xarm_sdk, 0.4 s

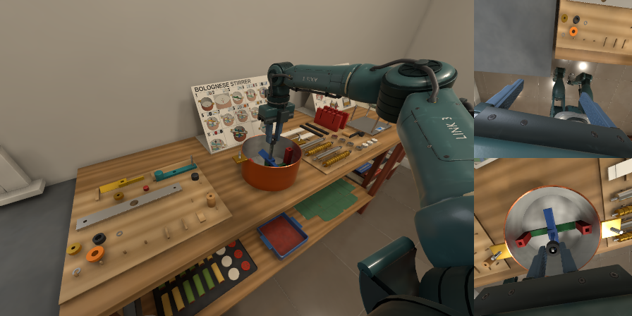R 569 -379 154, -1 0 -100, 4 -100 0, 25. L 291 248 310, 0 0 -100, 0 -100 0, 110. Base. Head -24 36. Camera 109 -36 476, 74 -33 -59, -41 -91 0
right.set_servo_cartesian([569.0, -378.9, 154.5, -180.0, 0.4, 2.2])
right.set_gripper_position(196)
left.set_servo_cartesian([290.7, 248.2, 310.4, 180.0, 0.0, 0.0])
left.set_gripper_position(850)
base.move(0.0, 0.0, 0.0)
head.move(-24.0, 36.1)

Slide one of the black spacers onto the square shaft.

right.set_servo_cartesian([569.0, -379.0, 147.7, -180.0, 0.4, 2.2])
right.set_gripper_position(122)
left.set_servo_cartesian([290.7, 248.3, 310.4, 180.0, 0.0, 0.0])
head.move(-24.1, 36.1)
